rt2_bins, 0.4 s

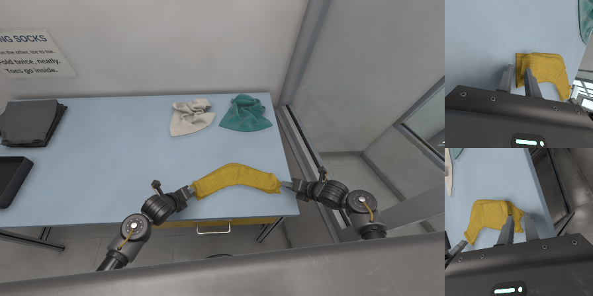R 438 -309 833, 54 39 -75, -17 -82 -55, 20. L 448 96 833, 55 -37 -75, 19 -82 54, 23. Base. Head -6 56. Camera 121 -7 1623, 55 -6 -83, -10 -99 0

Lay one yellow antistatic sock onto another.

0 124 119 149 128 128 128 176 123 137 150 128 128 128 172 128 128 128 128 128
